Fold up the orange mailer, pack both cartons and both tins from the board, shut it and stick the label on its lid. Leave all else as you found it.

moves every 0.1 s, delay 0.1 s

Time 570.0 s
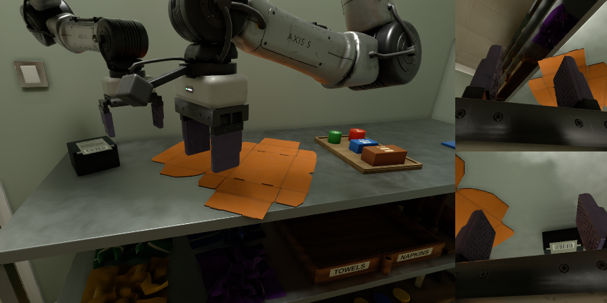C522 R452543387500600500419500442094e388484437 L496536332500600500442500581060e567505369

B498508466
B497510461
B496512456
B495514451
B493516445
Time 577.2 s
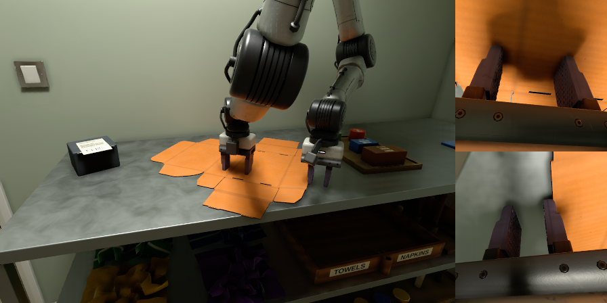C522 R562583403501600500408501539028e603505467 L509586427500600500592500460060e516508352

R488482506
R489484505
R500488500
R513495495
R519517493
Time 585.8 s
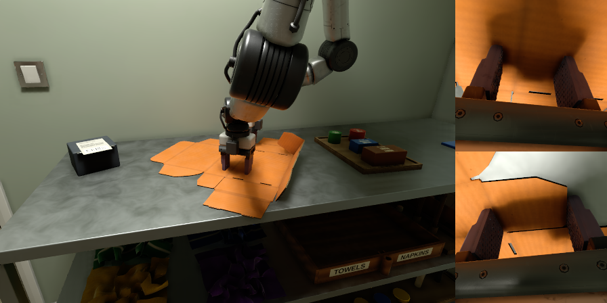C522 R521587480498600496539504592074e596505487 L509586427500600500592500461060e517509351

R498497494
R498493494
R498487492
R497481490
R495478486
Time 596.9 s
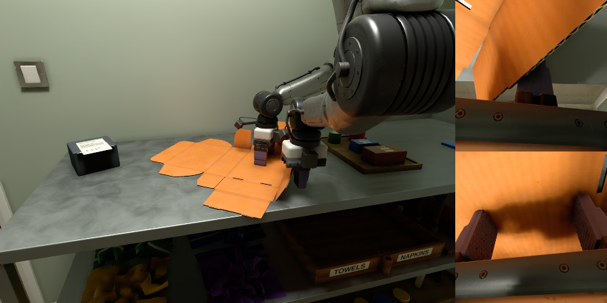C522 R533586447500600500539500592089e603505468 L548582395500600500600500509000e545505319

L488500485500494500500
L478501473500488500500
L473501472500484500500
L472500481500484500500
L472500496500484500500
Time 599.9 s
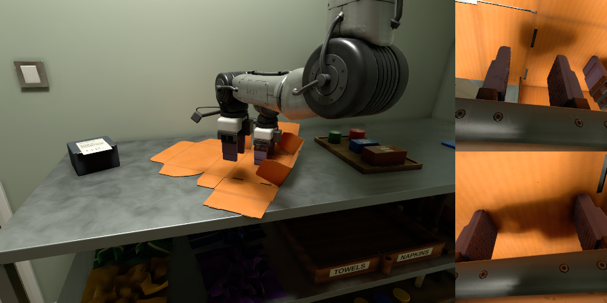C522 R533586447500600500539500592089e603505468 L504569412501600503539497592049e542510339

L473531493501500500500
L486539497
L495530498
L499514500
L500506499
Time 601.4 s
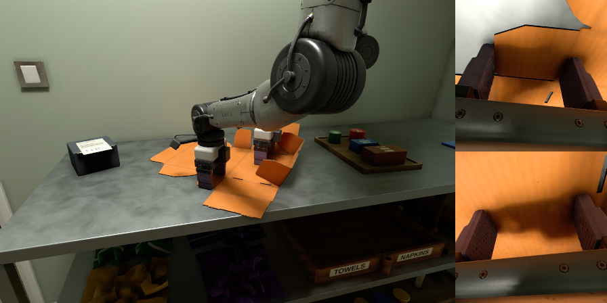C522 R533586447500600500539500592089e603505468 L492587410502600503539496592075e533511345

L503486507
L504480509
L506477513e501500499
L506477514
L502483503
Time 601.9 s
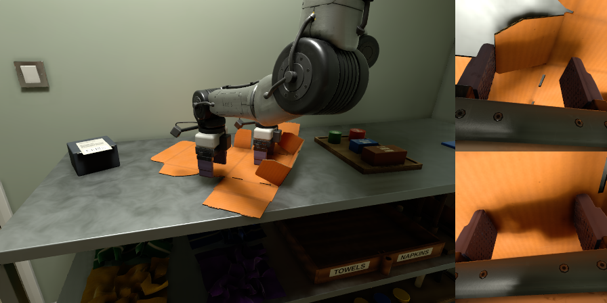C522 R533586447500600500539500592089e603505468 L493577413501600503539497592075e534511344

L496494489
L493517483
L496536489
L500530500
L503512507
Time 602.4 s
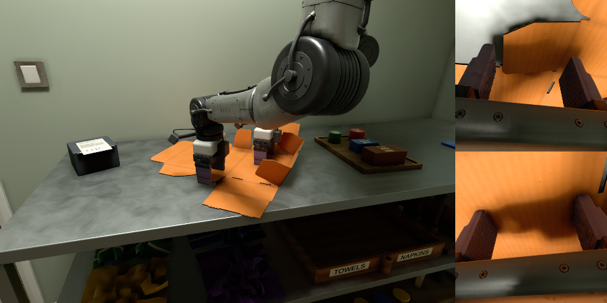C522 R533586447500600500539500592089e603505468 L491584409502600504539495592074e533510342

L503495509
L502485506500500500492
L503480508
L504479511500501500480
L506480514
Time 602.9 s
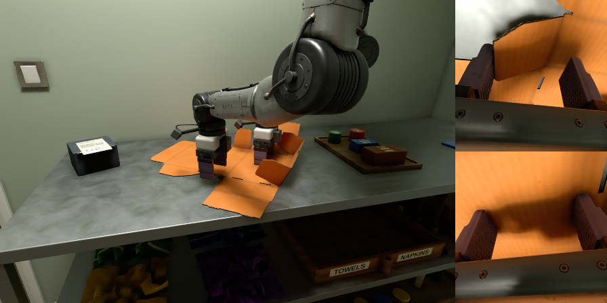C522 R533586447500600500539500592089e603505468 L493579413502600504539495592074e534511345

L508482517500500500468
L510488523
L511496525499500501474
L511504526497500502500
L511512525496500501500
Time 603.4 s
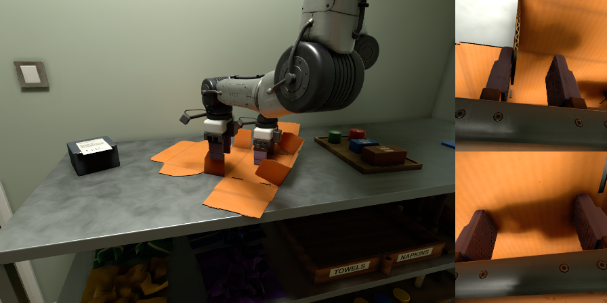C522 R533586447500600500539500592089e603505468 L498573424501600503539497592035e536511351

L509518522
L507522517
L505522511
L503516506
L500492501
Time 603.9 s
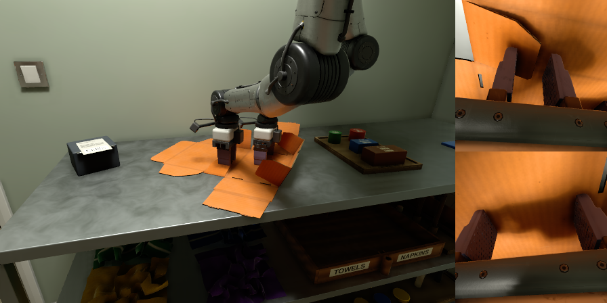C522 R533586447500600500539500592089e603505468 L502583434501600500539500592032e536511364

L498468497500500501504e501502488
L496454493
L496452490
L498469492
L499489496
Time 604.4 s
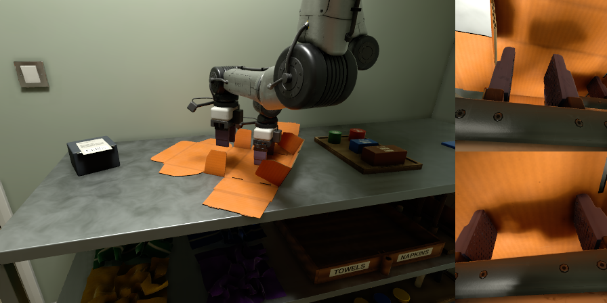C522 R533586447500600500539500592089e603505468 L501565432499600500539500592036e537511359

hold
hold
hold
hold
hold
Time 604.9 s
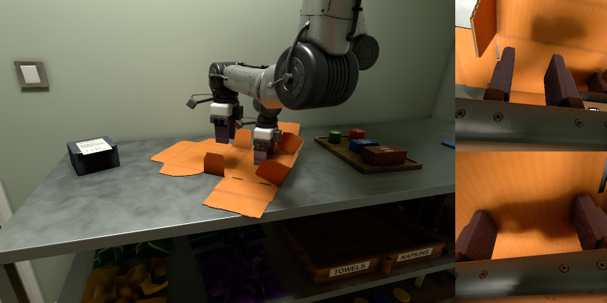C522 R533586447500600500539500592089e603505468 L501564431500600500539500592036e537511358

L500500480500500499508
L501501459501500499516
L502503448
L503503451501500500519
L503505452
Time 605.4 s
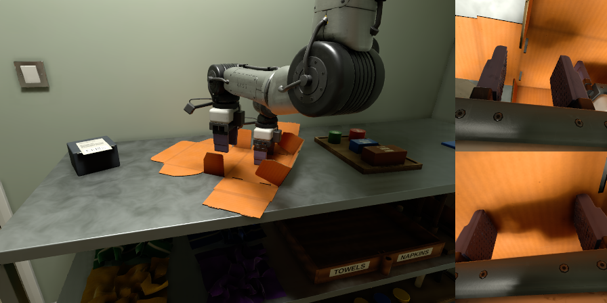C522 R533586447500600500539500592089e603505468 L501565415501600501539499592056e540511345

L505508452501500500507e507491456
L506512454501500499500
L508517455501500499507
L509522459
L509526464501500499500
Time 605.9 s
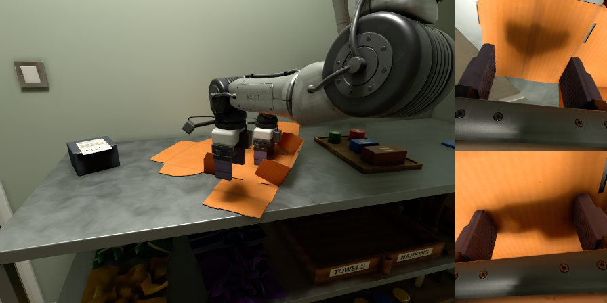C522 R533586447500600500539500592089e603505468 L505571390501600503539497592074e544506322

L506531476
L503533489501500500500
L502524498
L500512499
L499506499
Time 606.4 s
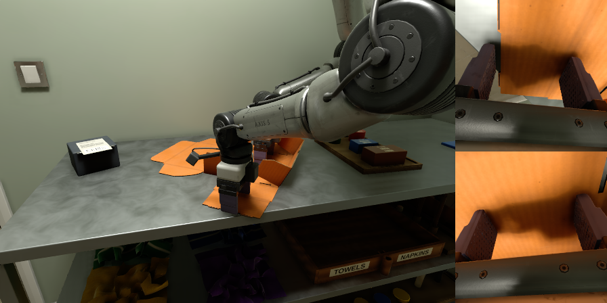C522 R533586447500600500539500592089e603505468 L507585381502600505539495592074e547504317

L499504500
L500502500
hold
hold
L500501504
L501500507
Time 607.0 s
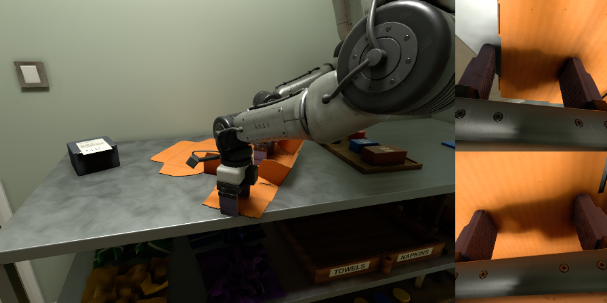C522 R533586447500600500539500592089e603505468 L507587381502600504539496592074e547504318

L502499509
L502499507
L502497506
L502493507
L502488508
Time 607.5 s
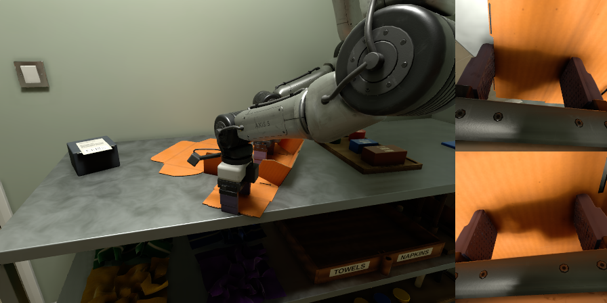C522 R533586447500600500539500592089e603505468 L507586383502600503539496592075e547505320

L503483510
L505480513
L506479516
L508481519
L507485517
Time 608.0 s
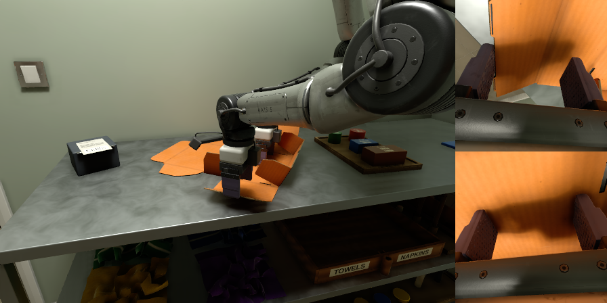C522 R533586447500600500539500592088e603505468 L509576386501600502539497592076e548504319

L500493501504501499500
L492502483506501498500
L490522479503500499500
L495537488499500500500
L501530502501500500500
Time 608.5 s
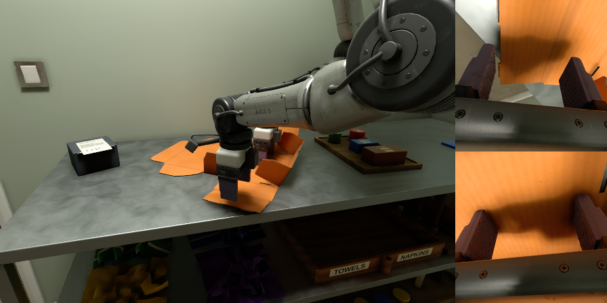C522 R533586447500600500539500592088e603505468 L507580382503600506539493592074e548503315

L503512507504500498500
L503493508507500497500
L503479508509500496500
L504469510512500495500e498492482
L505464512514500494500
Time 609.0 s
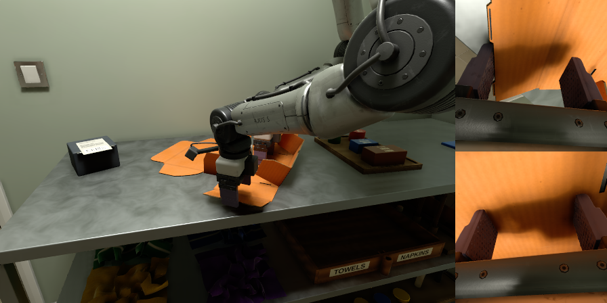C522 R533586447500600500539500592088e603505468 L508579385507598516539483591075e547503316

L507462515513500495500
L509462519508500497500
L511467525499500500500
L513473531492501504500
L515479535487501506500
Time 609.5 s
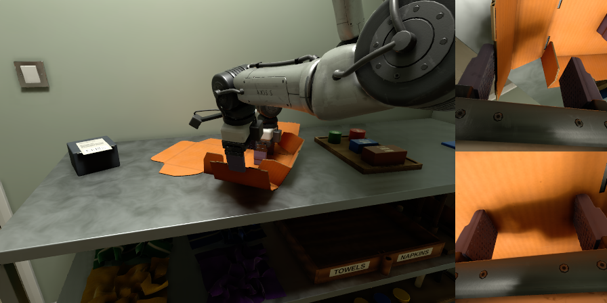C522 R533586447500600500539500592088e603505468 L512561395511596526538472588074e548501312

L516485536485500506500
L516491538485499506500
L515493535486500506500
L510482525491500504500
L505472512
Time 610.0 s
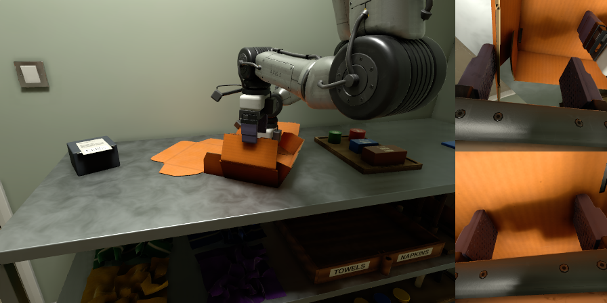C522 R533586447500600500539500592088e603505468 L520554413501600501540499592074e551509335

L502480503
L500493500
hold
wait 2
L500500500
L496502500500506500503
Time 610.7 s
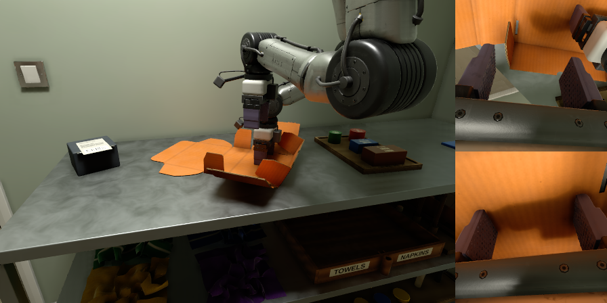C522 R533586447500600500539500592088e603505468 L521547415500600500539500592074e552510340

L489505501500517500500
L483507502500524500506
L481507502500526500500
L481508501500526500507
L482508502500526500500
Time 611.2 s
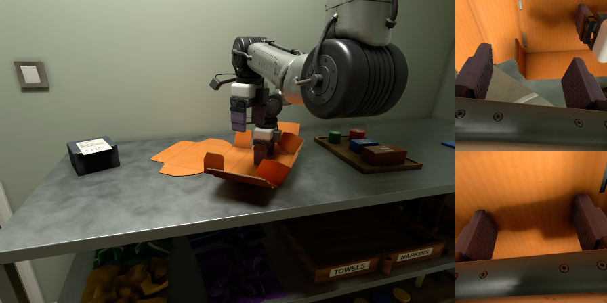C522 R533586447500600500539500592088e603505468 L515550416500600500566500575080e541510338

L483508502500526500503
L483507502500525500500
L484508501500525500503
L485509501500526500500
L485512501500526500500
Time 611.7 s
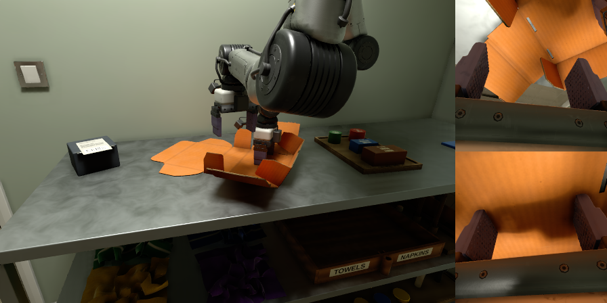C522 R533586447500600500539500592088e603505468 L506554417500600500593500536089e525509337

L485515502500526499500
L486519501500526499500
L487522501500526500500
L489525501501525500500
L490526501501525500500
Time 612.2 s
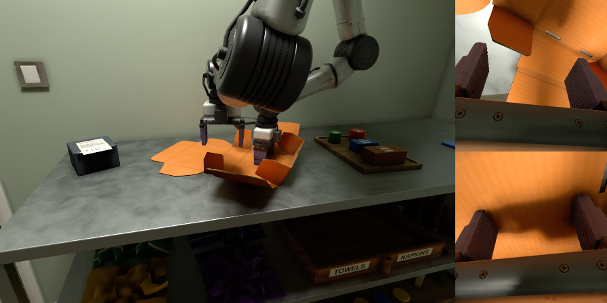C522 R533586447500600500539500592088e603505468 L498563418500600499599500487089e512506338

L493520500500520500500
L497509501500510500500
hold
hold
hold
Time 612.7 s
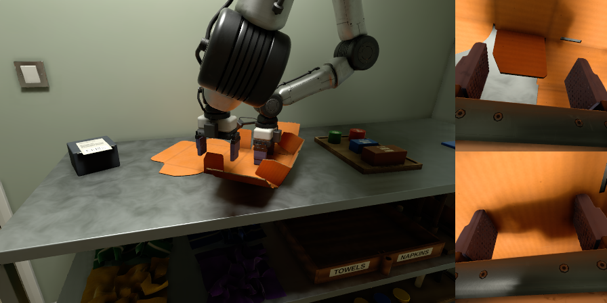C522 R533586447500600500539500592088e603505468 L495571418500600500592500460089e507504340

L506498496
L514496493
L521492490e506500487
L526489489
L531491486
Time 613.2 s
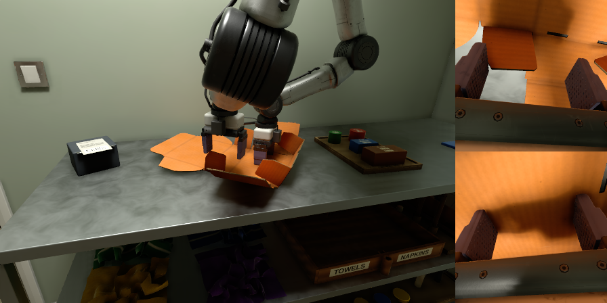C522 R533586447500600500539500592088e603505468 L501568416499600501592501460089e508504337

L535496485499501499495
L535503484
L532508485499500498477
L522510489
R501505501500499500497 L511510495499500497472
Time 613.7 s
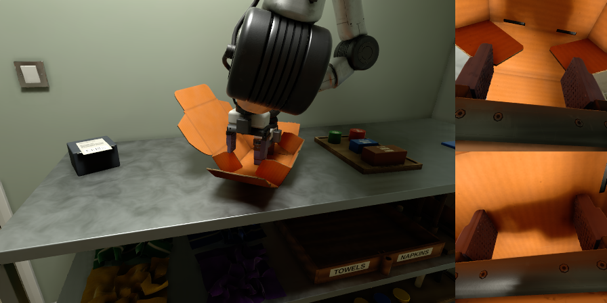C522 R533586447500600500539500592088e603505468 L516566409498600501592502460074e515505329

R501489501 L503508498
R502470501500500500495e511495507 L502508499499500499474
R502458501 L502509499
R503456502500501500494 L502510500500500499480
R506457508 L501510499
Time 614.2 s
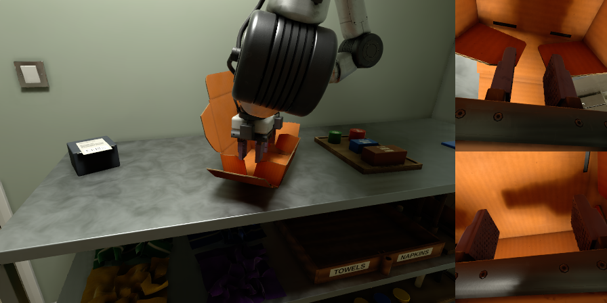C522 R533573448500600500540500592079e607503470 L517570409499600500592501460030e517505329

R511462518500500500492 L501511499
R516474532 L501512500
R520487543501500499493 L501513499
R522494548 L501513499
R522496548500500500493
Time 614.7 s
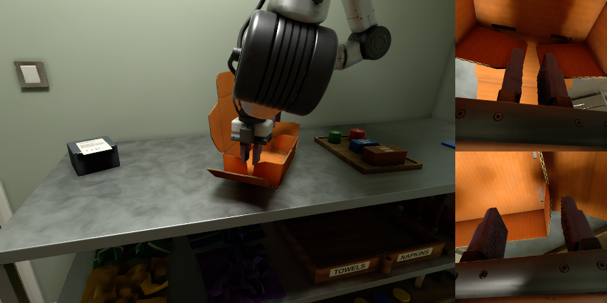C522 R540559462500600500540500592062e617497479 L517571408499600500591501460020e517505329

R523496548
R523496548500500500493
R523497548
R522498548500500500494
R521504546
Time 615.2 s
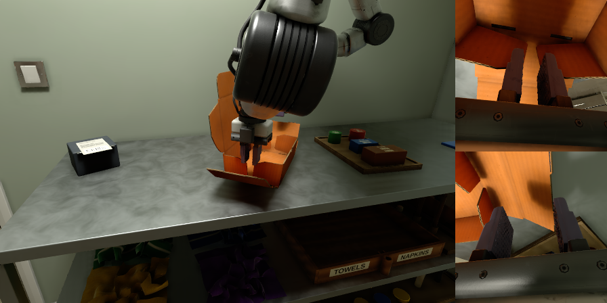C522 R552558488500600500540500592044e627484498 L517571408499600500591501460019e517505329

R518513540
R512527526
R507538513
R503543504
R501540503
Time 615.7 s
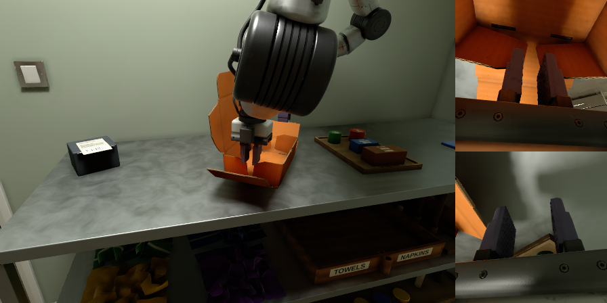C522 R559571503500600499540501592042e628479505 L517571408499600500591501460019e517505329

R501525502
R501508501
hold
hold
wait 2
R501499501
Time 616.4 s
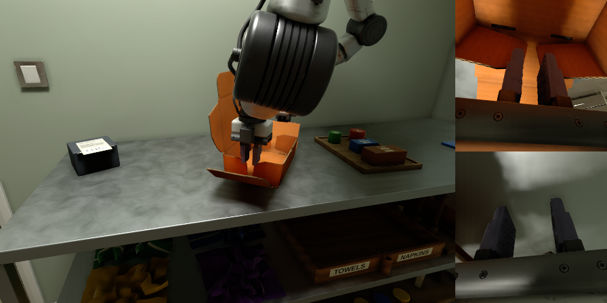C522 R559580503500600500540500592042e624484503 L517571408499600500591501460019e517505329

hold
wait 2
R499490497500500500515
R497480492501500500520
R496475490
R496473489
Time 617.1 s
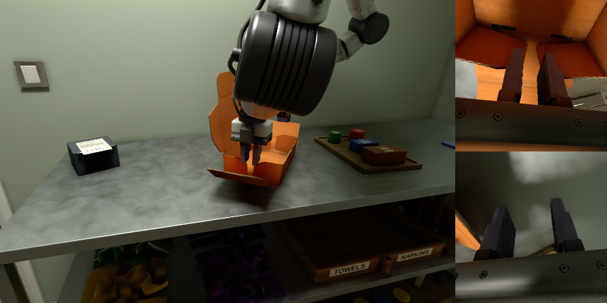C522 R558574501500600500540500592045e626483503 L517571408499600500591501460019e517505329

R493471483
R489471475
R486473469
R485477466
R484484463
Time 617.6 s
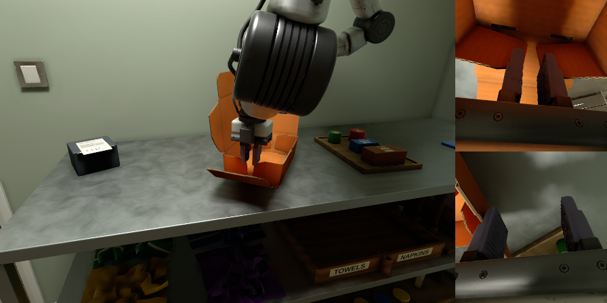C522 R553559488500600501540500592062e628482499 L517571408499600500591501460019e517505329

R484490463e489517480
R484494463
R485499465
R487506469499500500500
R489513476
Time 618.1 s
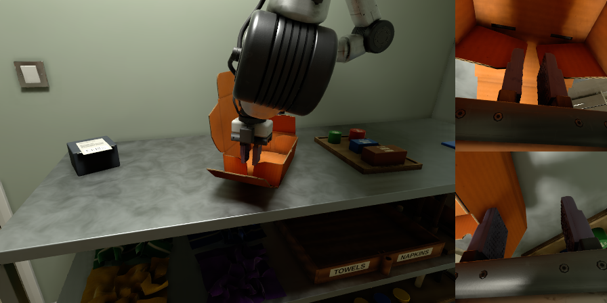C522 R544555468500600500540500592062e623491487 L517571408499600500591501460019e517505329

R493518483
R495519488
R497519493
R499519496
R499520497
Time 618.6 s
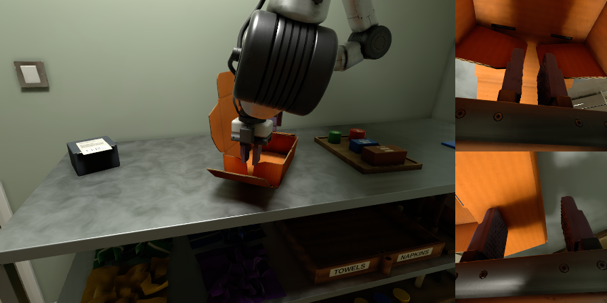C522 R541565460500600500540500592062e618496480 L517571408499600500591501460019e517505329

R499521496500500500488
R499522497
R500523499500500500468
R501525501
R501526502501500500460
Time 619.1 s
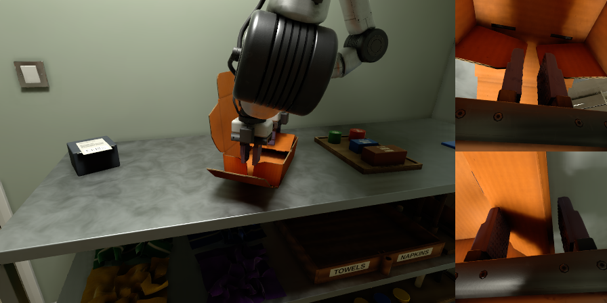C522 R540576459500600499540501592052e614499478 L517571408499600500591501460019e517505329

R502518504501500500461
R503507506
R503502504
R502501502
R501501500
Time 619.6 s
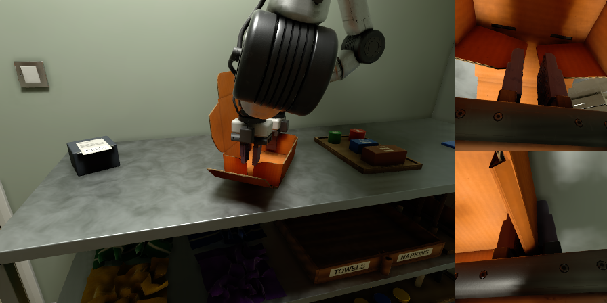C522 R541582462500600501540500592012e612500478 L517571408499600500591501460019e517505329

R501501499
hold
R500501499500500500497
hold
hold
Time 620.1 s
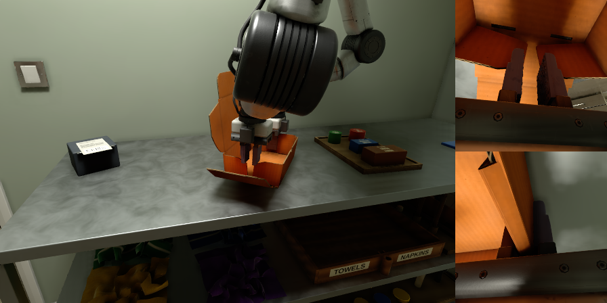C522 R541582463500600500540500592009e613499479 L517571408499600500591501460019e517505329

hold
R500501498
hold
hold
R500504498
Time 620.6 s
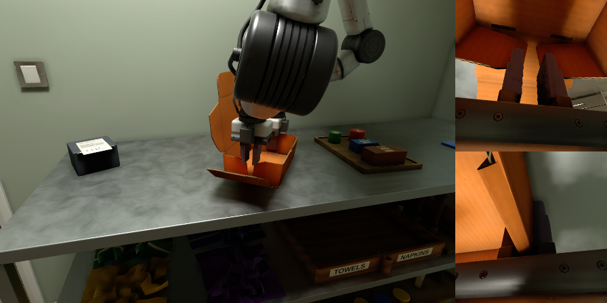C522 R541582463500600500540500592008e613499479 L517571408499600500591501460019e517505329

R500507499
R500511499
R500514499
R501516499
R501516498 L501509499500499499507
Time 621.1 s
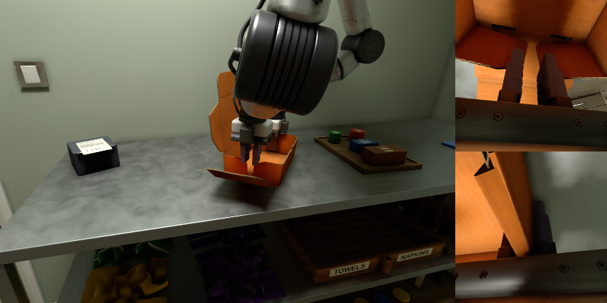C522 R541584463500600500540500592009e612500479 L517571408499600500591501460019e517505329

L500493496500497499500
L498478492500493499510
R501513498 L494477484501484500500
R501512499 L490485478501476500509
R501510498 L489493474500473500500
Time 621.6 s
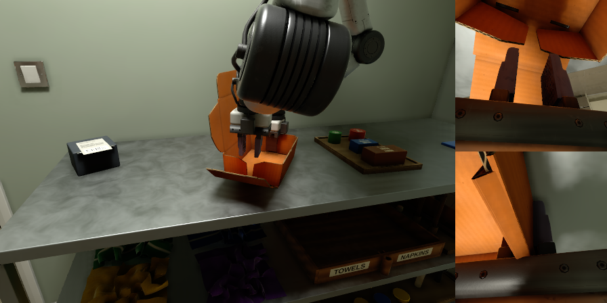C522 R541584463500600500540500592009e612500478 L516564404500600500597500476031e518504324

R501509499 L488495474499472500500
L489495473500472500500
L489495474500472500504
L489496474500472500500
L489496475500472500500
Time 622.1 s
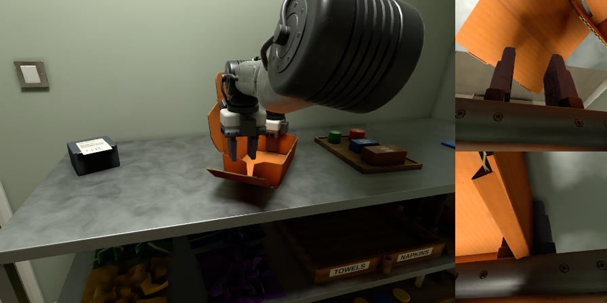C522 R541584463500600500540500592009e612500478 L510561391500600500596500528035e526501313

L489495473499472500500
L489495474499472500504
L489496475500472500500
L489496475500472500500e511492485
L490499477500473501500e511493488
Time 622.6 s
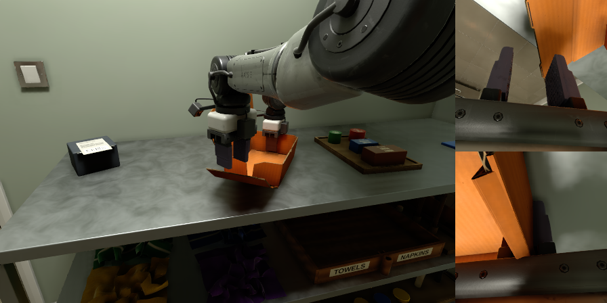C522 R541584463500600500540500592009e612500478 L504558377501600500568499573039e534497304

L492505479500474500503
L493520482500481500500
L493535485499491500500
L496546491499497500500
L498548495
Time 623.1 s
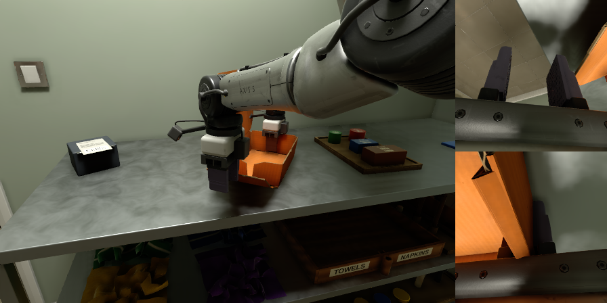C522 R541584463500600500540500592009e612500478 L500569368501600500540500592042e539495301

L500531498
hold
hold
hold
L500500499
hold
